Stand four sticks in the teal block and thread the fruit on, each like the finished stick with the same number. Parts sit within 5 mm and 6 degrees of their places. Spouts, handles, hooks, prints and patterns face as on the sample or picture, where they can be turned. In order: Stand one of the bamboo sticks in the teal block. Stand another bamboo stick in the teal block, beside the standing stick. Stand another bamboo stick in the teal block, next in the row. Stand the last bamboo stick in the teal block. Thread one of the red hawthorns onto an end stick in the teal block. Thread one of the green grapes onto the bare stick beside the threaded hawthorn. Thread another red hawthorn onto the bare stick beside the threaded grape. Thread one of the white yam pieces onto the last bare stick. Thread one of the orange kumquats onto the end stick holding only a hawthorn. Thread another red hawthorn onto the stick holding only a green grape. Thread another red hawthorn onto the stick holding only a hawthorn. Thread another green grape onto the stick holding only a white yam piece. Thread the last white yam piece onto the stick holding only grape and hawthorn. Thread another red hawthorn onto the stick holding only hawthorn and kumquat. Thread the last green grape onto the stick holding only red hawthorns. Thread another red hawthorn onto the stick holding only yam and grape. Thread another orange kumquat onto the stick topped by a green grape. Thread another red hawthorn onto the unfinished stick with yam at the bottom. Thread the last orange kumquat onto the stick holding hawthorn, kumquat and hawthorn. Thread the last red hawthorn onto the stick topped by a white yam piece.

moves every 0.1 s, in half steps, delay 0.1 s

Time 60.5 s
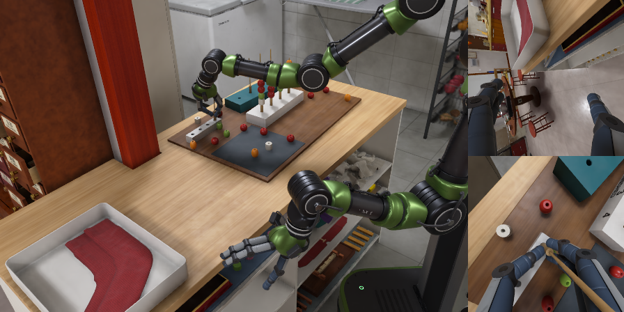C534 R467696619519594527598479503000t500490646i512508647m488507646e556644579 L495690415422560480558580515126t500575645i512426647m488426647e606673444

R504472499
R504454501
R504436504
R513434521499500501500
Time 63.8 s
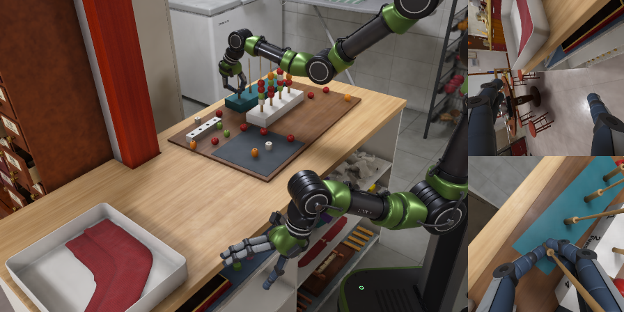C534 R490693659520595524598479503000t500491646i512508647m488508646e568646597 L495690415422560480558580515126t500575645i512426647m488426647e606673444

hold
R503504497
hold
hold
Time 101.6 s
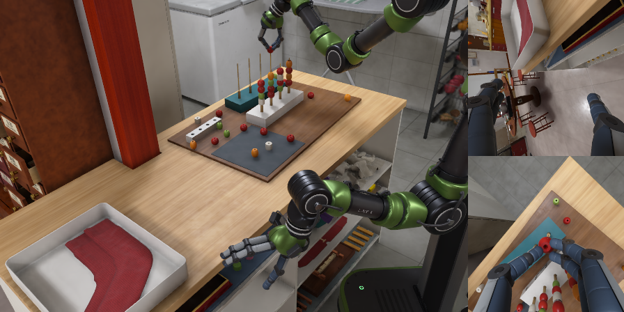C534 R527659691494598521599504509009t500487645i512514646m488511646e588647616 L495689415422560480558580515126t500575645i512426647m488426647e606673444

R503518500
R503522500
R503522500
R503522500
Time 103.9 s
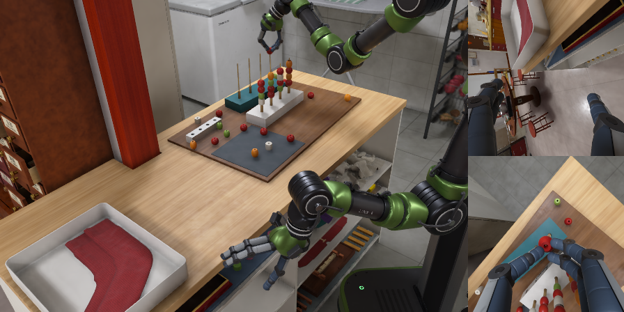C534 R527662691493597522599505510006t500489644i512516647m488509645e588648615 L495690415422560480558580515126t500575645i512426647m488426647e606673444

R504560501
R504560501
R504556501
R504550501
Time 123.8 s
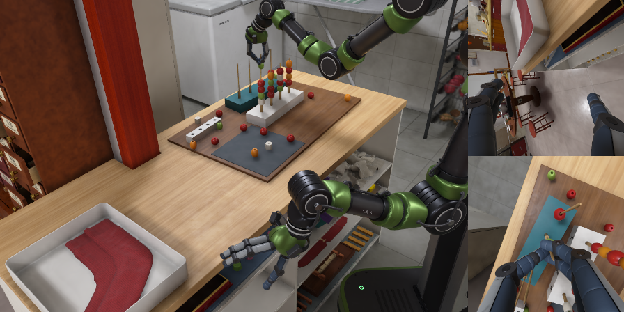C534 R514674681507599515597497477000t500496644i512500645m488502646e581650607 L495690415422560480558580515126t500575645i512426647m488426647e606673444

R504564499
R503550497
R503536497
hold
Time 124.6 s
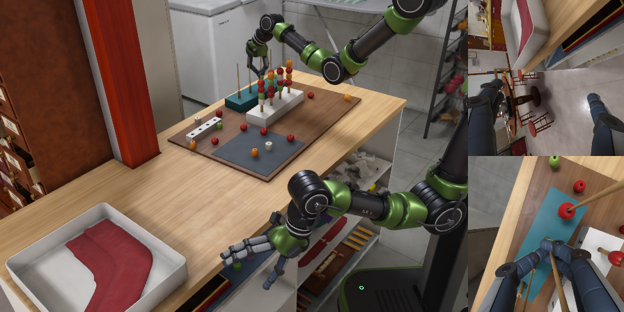C534 R514685681507599516597497477000t500496644i512500644m488502646e583652606 L495690415422560480558580515126t500575645i512426647m488426647e606673444

Rt500486502i500513502m500513501
R504494499t500482501i500526502m500518501
R504480496t500478501i500523502m500525501
R504462496t500484500i500522502m500524501
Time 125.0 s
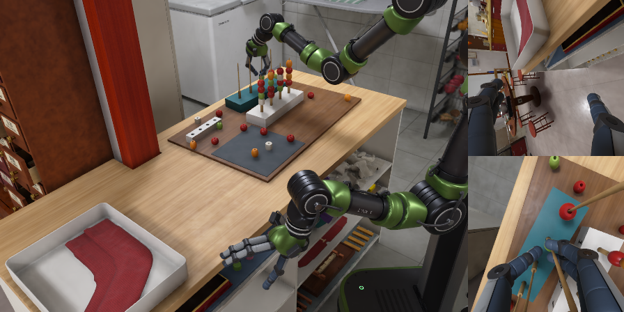C534 R514684681507599515597497477012t500483645i512512645m488511645e583652606 L495690416422560480558580515126t500575645i512426647m488426647e606673444

R504442493t500491500i500516500
R508428486501498499500i500507500m500505500
R518420462504494499500i500502500
R525416437504490499500
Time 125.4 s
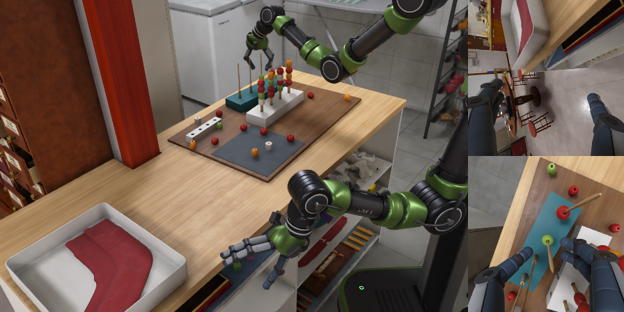C534 R515676680507598516597497477042t500471645i512530646m488530646e582651606 L495690416422560480558580515126t500575645i512426647m488426647e606673444

R523418411507486499500m500499500
R513424395507486499500
R485440387507484499500
R452458389507484499500
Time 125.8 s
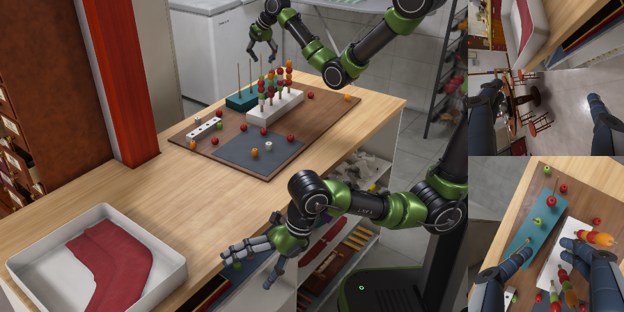C534 R518663666506598521599497485041t500471645i512529646m488529646e583654601 L495690415422560480558580515126t500575645i512426647m488426647e606673444

R420482402508482497500
R396502421510482498500
R385528446510480498500
R382548466510480498500
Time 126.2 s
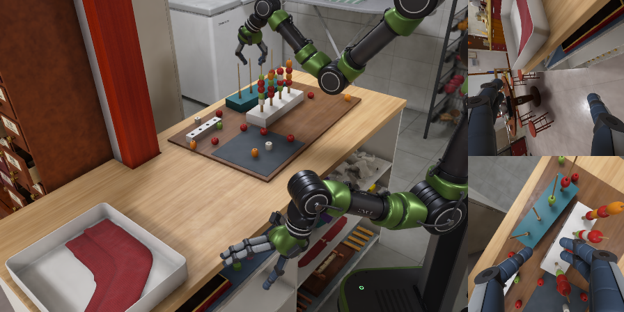C534 R502661650505596527600496496041t500471645i512529646m488529646e575654593 L495690415422560480558580515126t500575645i512426647m488426647e606673444

R391572474510480498500
R402588474510482501500
R415602470510482501500
R425608466510484501500
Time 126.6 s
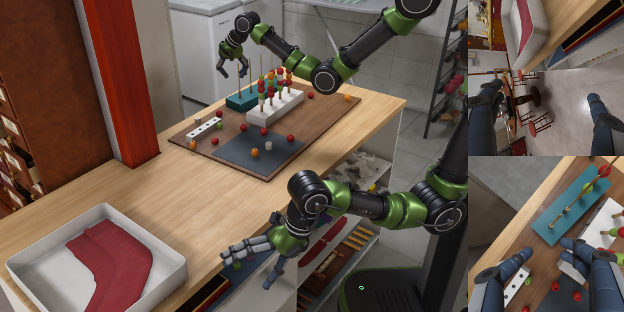C534 R484674646503595532600495506041t500471645i512529646m488529646e570653589 L495690415422560480558580515126t500575645i512426647m488426647e606673444

R433610465508484500500
R442606465507486501500
R454590472506490500500
R467568479504494501500
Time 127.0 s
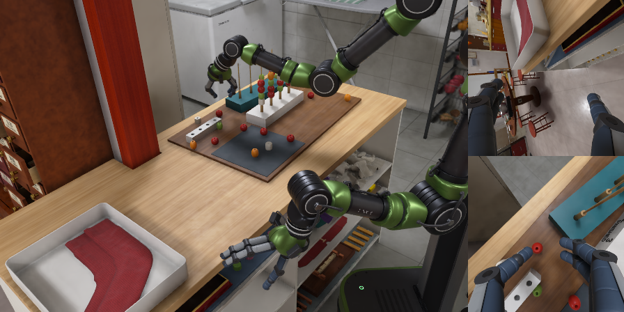C534 R473692640501593537599494514041t500471645i512529646m488529646e568652585 L495690415422560480558580515126t500575645i512426647m488426647e606673444

R483540489
hold
hold
R501500499
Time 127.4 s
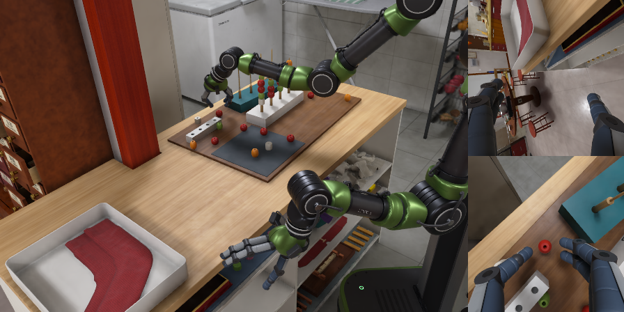C534 R471697639500593538599494515041t500471645i512529646m488529646e567652585 L495690415422560480558580515126t500575645i512426647m488426647e606673444

hold
hold
R500510500499498501500t500501500
R500524503t500504499i500498500m500497500
R500536503500498503500t500503500
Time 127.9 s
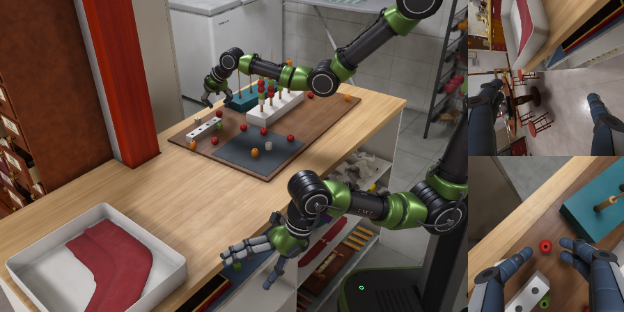C534 R470698639499593537599494516041t500471645i512529646m488529646e567652585 L495690415422560480558580515126t500575645i512426647m488426647e606673444

R500540500i500499500m500499500
R501536499t500504500i500496500m500497500
R501528499t500501500i500500501m500500501
Rt500503499i500497500m500497500
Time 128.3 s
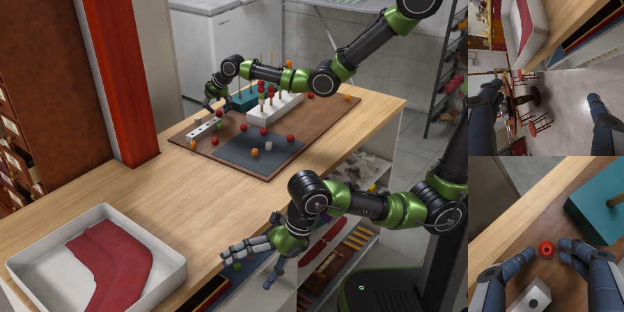C534 R470705639498593537599495516033t500475645i512526646m488526646e567652585 L495690415422560480558580515126t500575645i512426647m488426647e606673444

Rt500499500i500499500m500499500
Rm500499500
Rt500498501
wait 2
Rt500505500i500495500m500495500
hold
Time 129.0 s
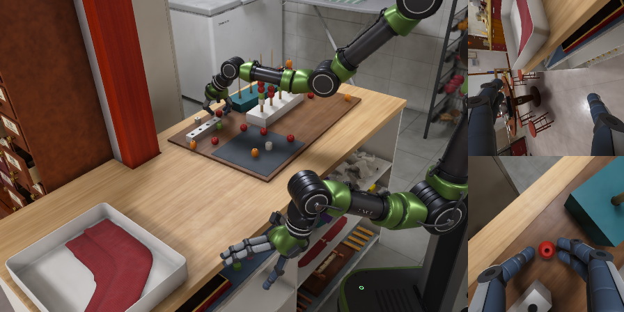C534 R470706639498593538599495516034t500474646i512525646m488525647e567652585 L495690415422560480558580515126t500575645i512426647m488426647e606673444

Rt500505500m500495500
Rt500505500i500495500m500495500
Rt500505500m500495500
Rt500505500i500495500m500495500
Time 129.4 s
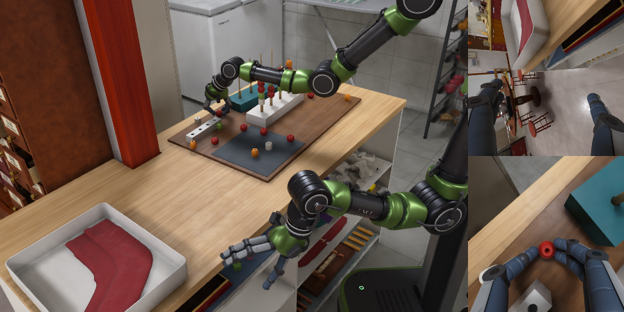C534 R470706639498593538599495516020t500481646i512518647m488519647e567652585 L495690415422560480558580515126t500575645i512426647m488426647e606673444

Rt500499500i500495500m500500499
Rt500502499i500499500m500498499
Rt500506498i500498499m500495499
R501500499t500509497i500497499m500495499
R503492500t500507498i500497499
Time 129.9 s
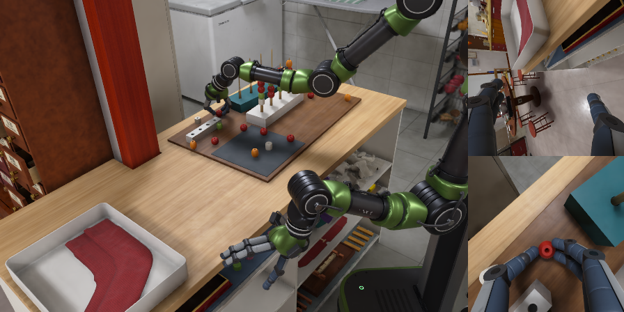C534 R470706639498593538599495516020t500481646i512517647m488518647e567652585 L495690415422560480558580515126t500575645i512426647m488426647e606673444

R503480500t500505498
R511462500500496500500
R524448501500490500500i500496498
R545432505500482500500m500495498
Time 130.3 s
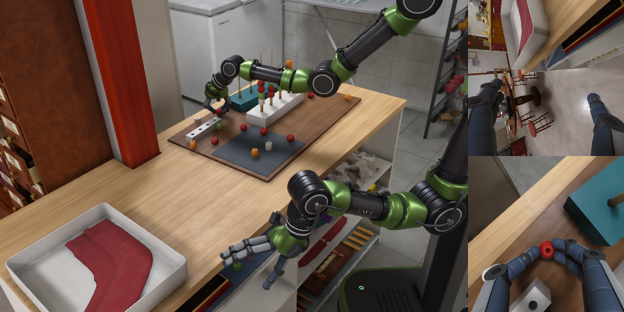C534 R470704639498593538598495517018t500483645i512518647m488518647e568652585 L495690415422560480558580515126t500575645i512426647m488426647e606673444

R565416508500474500500
R579404510500466500500t500506498m500494498
R588398513501462499500t500507498i500496499
R589396517501458499500
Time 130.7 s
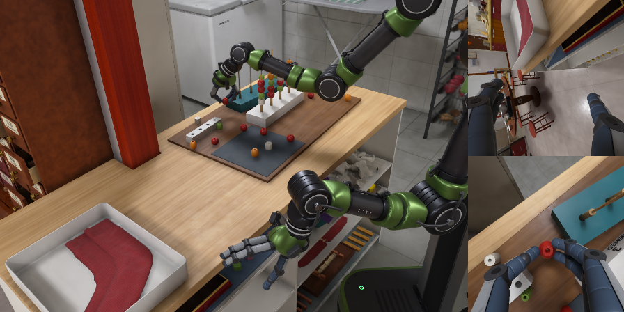C534 R481689641492593537595496532018t500482645i512517646m488518647e577658585 L495690415422560480558580515126t500575645i512426647m488426647e606673444

R589396523501456499500
R585396533499456499500i500495498
R580396544499456499500
R571396556499460499500
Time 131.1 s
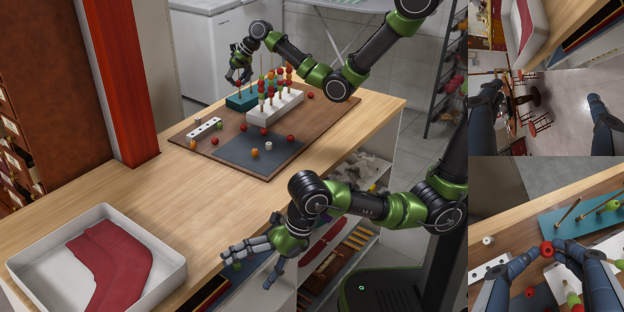C534 R493674644484592535585495552018t500483645i512517646m488518647e581660589 L495690415422560480558580515126t500575645i512426647m488426647e606673444

R564402563499464499500
R553414560500470497500
R540432550501478499500
R526454534
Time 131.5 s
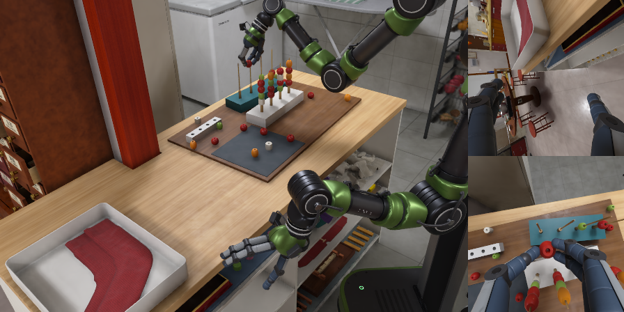C534 R505657655477593530571495570018t500483645i512517646m488518647e581653602 L495690416422560480558580515126t500575645i512426647m488426647e606673444

R514474517500494500500
hold
hold
hold
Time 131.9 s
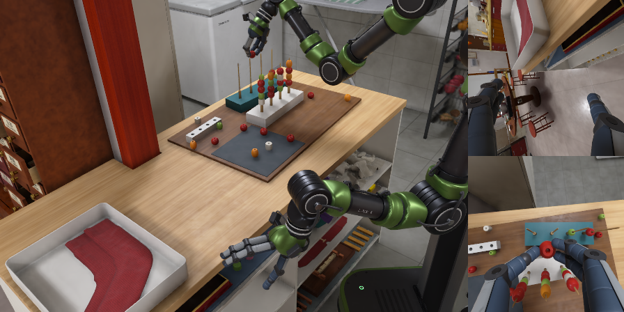C534 R507653658476592529568495573018t500483645i512517646m488518647e580651604 L495690416422560480558580515126t500575645i512426647m488426647e606673444

R500500511
R497500525
R493504541
R491506552
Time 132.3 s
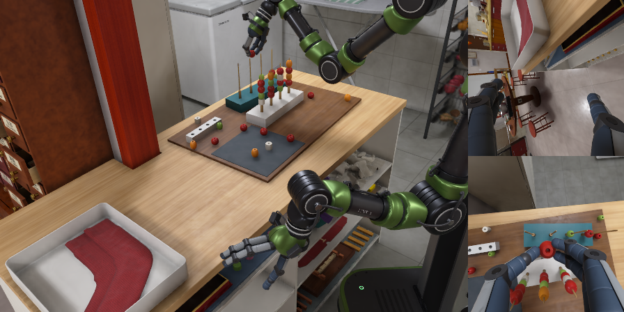C534 R506653662476593529568495573018t500483645i512517646m488518647e580650606 L495690415422560480558580515126t500575645i512426647m488426647e606673444

R492510548
R493512538
R497512520
R500514508
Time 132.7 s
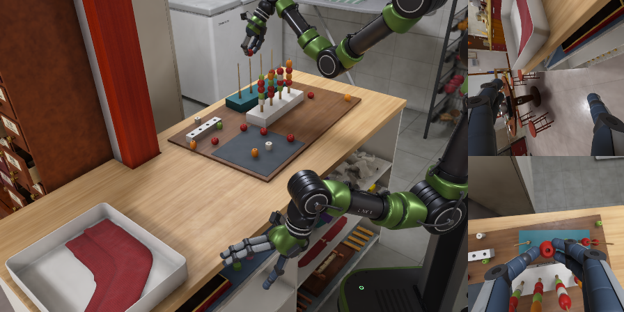C534 R505655669476593529568495573018t500483645i512517646m488518647e579647610 L495690416422560480558580515126t500575645i512426647m488426647e606673444

R503516500
R503518497
R503518497
R501520499
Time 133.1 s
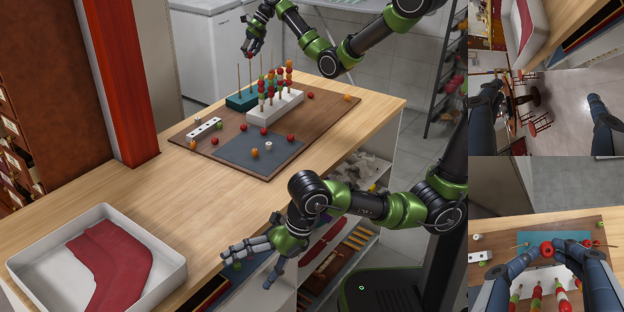C534 R505658669476593529568495573017t500483645i512517646m488518647e580648609 L495690415422560480558580515126t500575645i512426647m488426647e606673444

R501520499
R501522499
hold
hold
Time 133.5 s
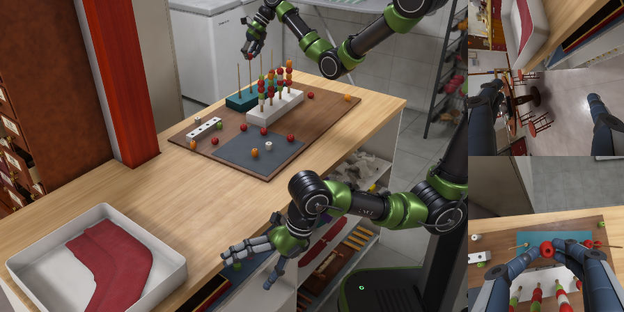C534 R505660669475592530568495573017t500483645i512517645m488518646e580648608 L495690415422560480558580515126t500575645i512426647m488426647e606673444

hold
R503506500t500504499i500497500m500495499
R503498497497502497500t500501500i500499500m500498500
R504488496493512499500t500499500i500501500m500501500
R507478493490524499500t500498500i500502500m500502500
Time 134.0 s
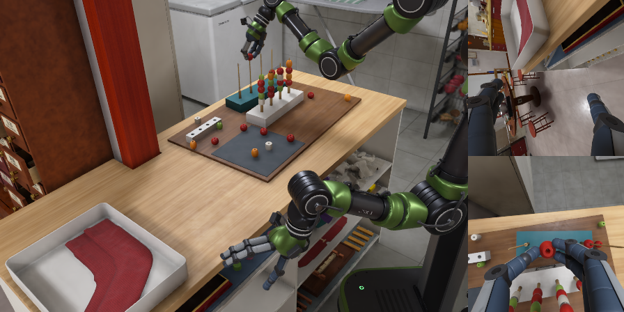C534 R505660669476592530568494573018t500483645i512518646m488518647e580648608 L495690415422560480558580515126t500575645i512426647m488426647e606673444

R506472491487534499500t500498500m500502500
R507470490487538499500
R504478493487538499500t500498500
R500488497487538499500t500498500
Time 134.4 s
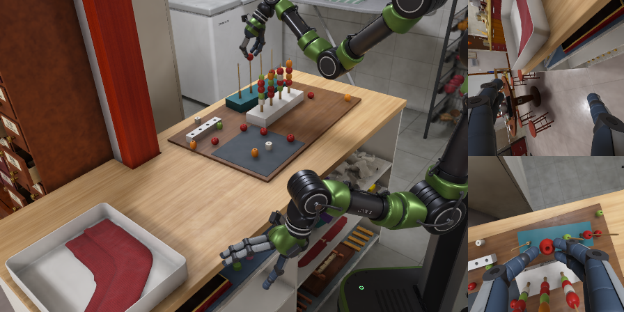C534 R505656668482595526581499559022t500480645i512519646m488520647e579648608 L495690416422560480558580515126t500575645i512426647m488426647e606673444

R499494501487538499500i500501501
R497496503487538499500t500499500
R499496501487538499500t500499500
R499496501487538499500i500501500
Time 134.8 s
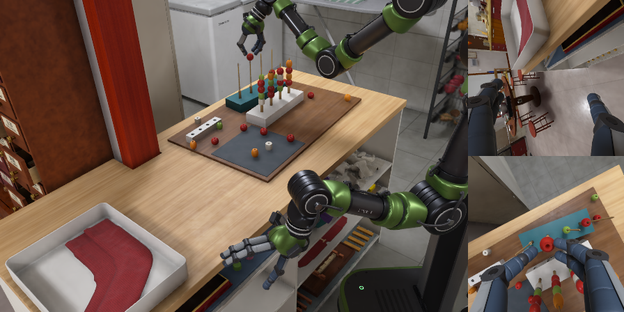C534 R505655668488597523591501542025t500478645i512520647m488521647e578647609 L495690416422560480558580515126t500575645i512426647m488426647e606673444

R499496501487538499500
R500496503487536499500
R501498501492524500500
R501498499
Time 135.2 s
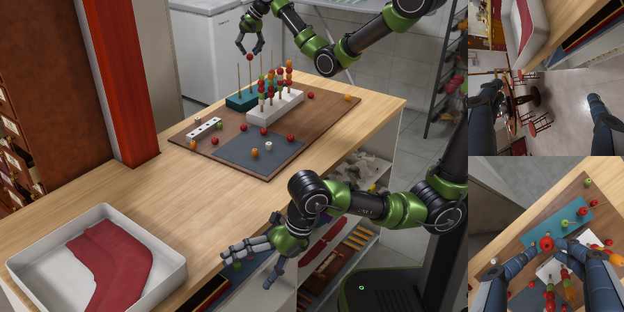C534 R505655669494598517598503519026t500478645i512521647m488521647e576645609 L495690415422560480558580515126t500575645i512426647m488426647e606673444

hold
R503496497500502500500
hold
hold
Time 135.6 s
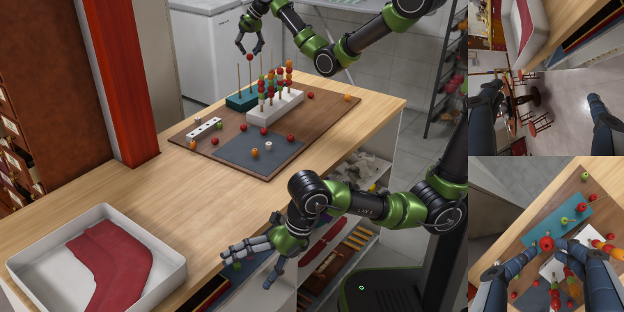C534 R505655669494599516599503516026t500478645i512521647m488521647e576645609 L495690416422560480558580515126t500575645i512426647m488426647e606673444

R501498499
Rt500505500i500495500m500494500
hold
Ri500495500m500494500
Rt500505500i500495500m500494500
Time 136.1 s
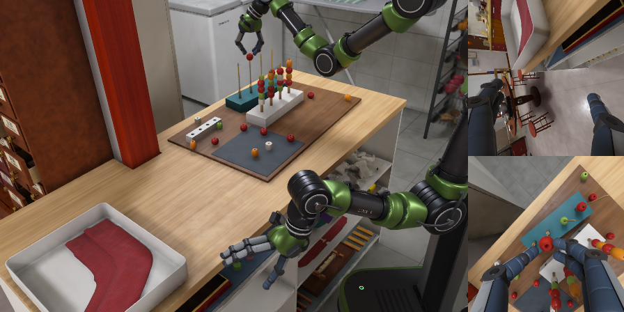C534 R505655669494599516599503516019t500481645i512518647m488517647e576645609 L495690416422560480558580515126t500575645i512426647m488426647e606673444

Rt500505500i500495500m500494500
Ri500495500m500494500
Rt500505500i500495500m500494500
Rt500505500i500495500m500494500
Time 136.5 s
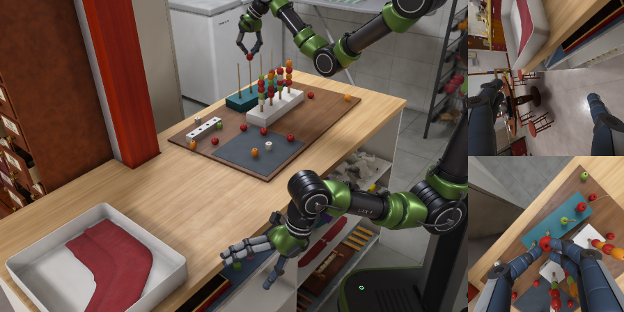C534 R505655669494599516599503516007t500487645i512512647m488510647e576645609 L495690416422560480558580515126t500575645i512426647m488426647e606673444

Rt500505500i500495500
Rt500505500i500495500
R503500497t500501500i500499500m500498499
R501504499500498500500t500505498i500496498m500495498
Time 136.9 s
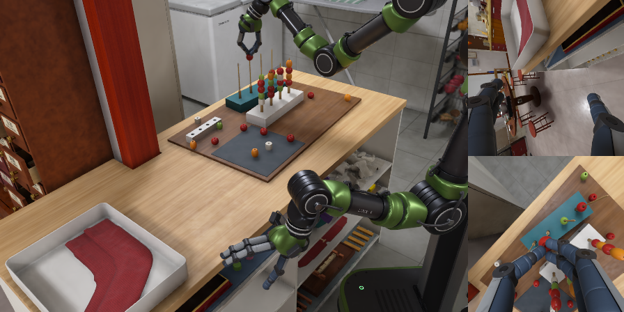C534 R505655669494599516599503516000t500493645i512507647m488505647e576645609 L495690416422560480558580515126t500575645i512426647m488426647e606673444

R500510497t500509495i500492496m500492496
R501516499t500510495m500490496
R501522499t500504498i500497499m500495498
R503530497500500500500t500503499i500498500m500496499
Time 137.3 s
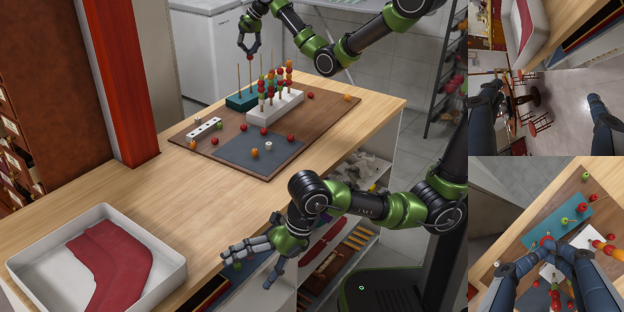C534 R504656669494599516599504517000t500495644i512503645m488502646e577646609 L495690415422560480558580515126t500575645i512426647m488426647e606673444

R501538499
R503548500
R504558504
R506570503
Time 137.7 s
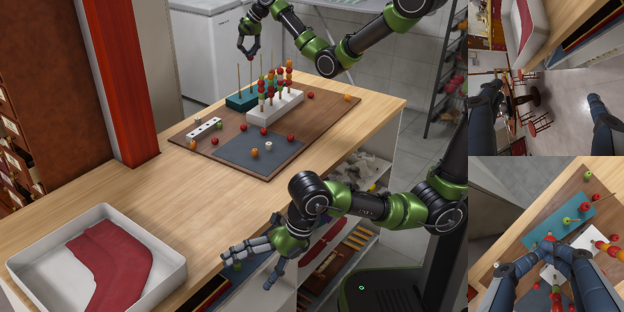C534 R504658669492598517598505517000t500493644i512499642m488500645e577647608 L495690415422560480558580515126t500575645i512426647m488426647e606673444

R504582504
R504596504
R506608506i500505504
R507604507
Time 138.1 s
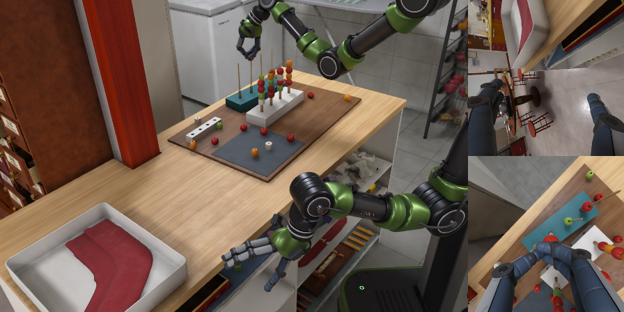C534 R503661668491598519598506517000t500491645i512491637m488500646e578648607 L496690414422560480558580516126t500575645i512426647m488426647e606673444

R509602506t500508497m500500499
R499506507500500500500t500510497i500517512m500500499 L499498507
R497506509t500511496i500517512m500500499
Rt500511496i500516511m500498499
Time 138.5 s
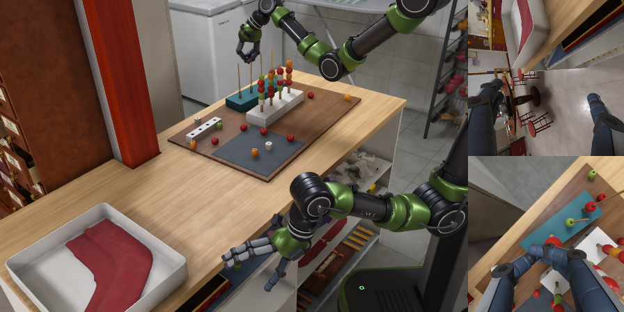C534 R503663668491597521598505517000t500491645i512487635m488500645e578649606 L496690414422560480557580516126t500575645i512426647m488426647e606673444

Rt500510495i500512508m500496498
Rt500511495
R511510500i500511508m500495498
R510508501i500511507m500495497
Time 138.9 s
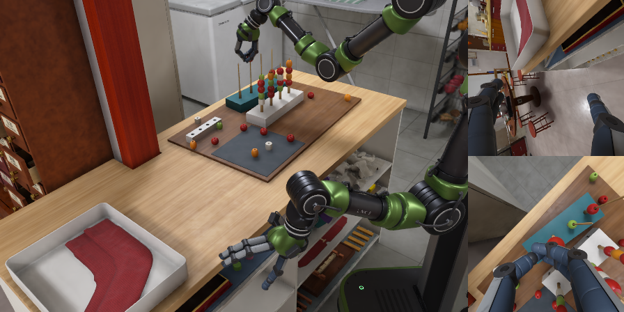C534 R502663669491597521598506517000t500493645i512488636m488500645e578649606 L495690415422560480558580515126t500575645i512426647m488426647e606673444

R506508503t500511495m500494497
R503506503
R503504500t500510495i500511506m500495497
R503502500
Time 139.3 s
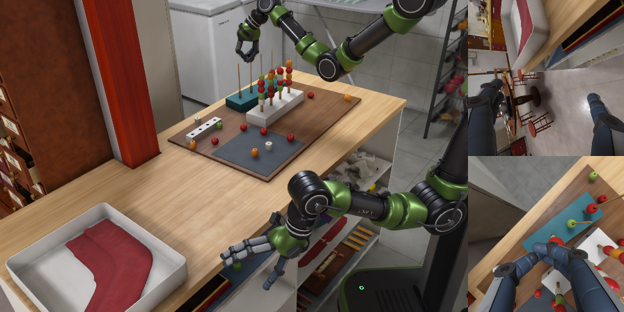C534 R502663669491598520598506517000t500494645i512489636m488500645e578649606 L495690415422560480558580515126t500575645i512426647m488426647e606673444

R504500499t500509495
Rt500503499i500514508m500499500
R504496499t500498501i500517509m500503501
R503488500t500503498i500513507m500498499
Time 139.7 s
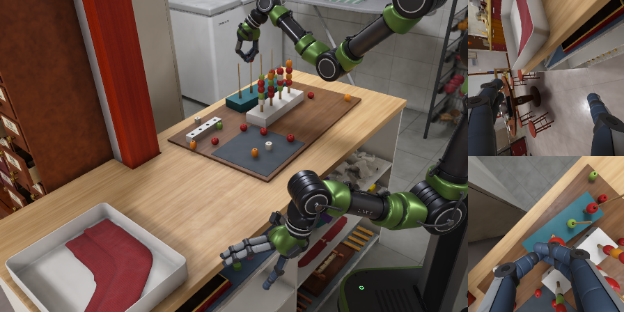C534 R502663669491598520598506517000t500494645i512491636m488501645e578649606 L495690416422560480558580515126t500575645i512426647m488426647e606673444

R504476499499500499500t500509495i500509506m500494497
R503466497496502499500t500510495i500507506m500493497
R504464493493502496500t500507496i500508507m500495498
R504466487491502494500t500506497i500509507
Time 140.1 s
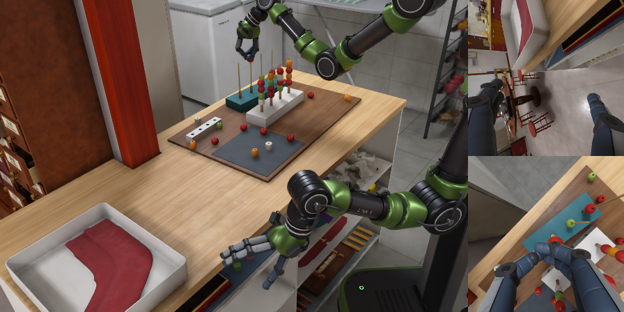C534 R502660669492598519598505517000t500495644i512492636m488501645e577647607 L495690416422560480558580515126t500575645i512426647m488426647e606673444

R504476487t500507496i500508506
Rt500508495i500507506m500493497
R503494494t500509495i500506506
Rt500510495
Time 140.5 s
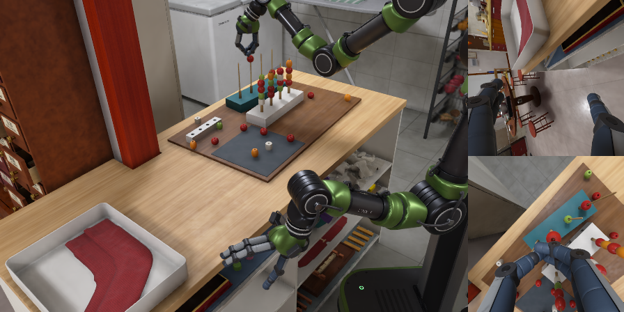C534 R502656668494599515599503516000t500495644i512492637m488501645e575645608 L495690416422560480558580515126t500575645i512426647m488426647e606673444

hold
R503498497t500503498i500511507m500498499
Rt500499500i500514508m500501500
Ri500513507
R506498500t500499500i500514507m500502500
R509498503500502497500t500496501i500517508m500504501
R513498507500504497500t500493501i500519508m500507501
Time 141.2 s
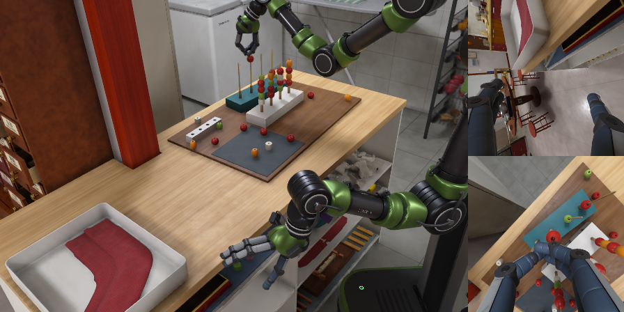C534 R502656668494599515599503516000t500494645i512492637m488503645e575645608 L495690416422560480558580515126t500575645i512426647m488426647e606673444

R513500510501506496500t500492501i500521509m500507501
R513504510501506496500
R511506508
Rt500499500i500505502
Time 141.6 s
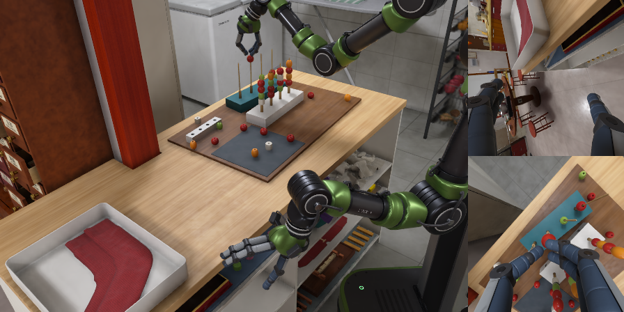C534 R504657669497599516599501513006t500487646i512510645m488510646e575645609 L495690416422560480558580515126t500575645i512426647m488426647e606673444

R506502500501502499500i500501501
Rt500501500i500499500
R503498497i500499500
Rt500501500i500499500
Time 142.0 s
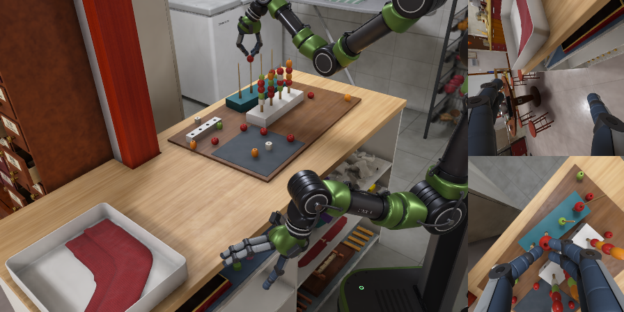C534 R505657670498599516599500512006t500487646i512512646m488510647e575645609 L495690416422560480558580515126t500575645i512426647m488426647e606673444

Rt500501500
Rt500495500i500505500m500506500
R501500499504500496500t500492500i500508500m500508500
R499504499507500490500t500494500i500506501
R499510499510498484500
R499514499510498484500i500501500
